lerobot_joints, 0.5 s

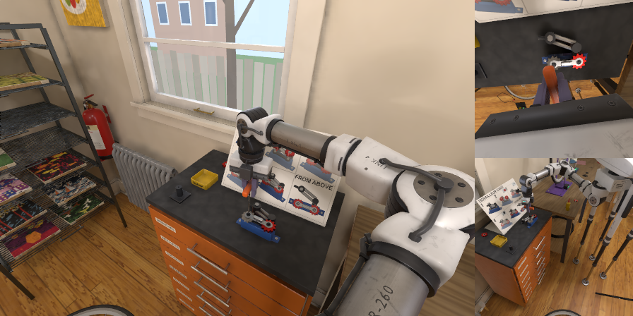R joints 64 110 -91 98 -70 86 65, 742 -117 153, 0 0 -100, -53 -85 0, 15. Torso joints 687. Base. Head -8 33. Camera 258 -12 594, 83 -12 -55, -14 -99 0
{"j1.pos": 63.5, "j2.pos": 110.1, "j3.pos": -90.8, "j4.pos": 97.6, "j5.pos": -70.3, "j6.pos": 86.5, "j7.pos": 65.3, "grip.pos": 14, "t1.pos": 686.9, "forward.pos": 0.0, "left.pos": 0.0, "turn_left.pos": 0.0, "pan.pos": -7.9, "tilt.pos": 33.1}

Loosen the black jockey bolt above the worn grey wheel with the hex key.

{"j1.pos": 63.9, "j2.pos": 109.9, "j3.pos": -91.5, "j4.pos": 98.1, "j5.pos": -70.5, "j6.pos": 85.6, "j7.pos": 108.6, "grip.pos": 0, "t1.pos": 687.3, "forward.pos": -0.1, "left.pos": 0.0, "turn_left.pos": 0.0, "pan.pos": -7.9, "tilt.pos": 33.1}
